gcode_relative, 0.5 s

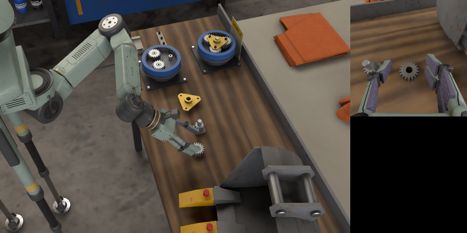R 664 -285 68, 72 -35 -59, -43 -90 0, 68. Base. Camera 336 -988 1181, 22 58 -79, 94 -35 0

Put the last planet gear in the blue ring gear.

G91 G1 X4.5 Y-4.5 Z-26.6
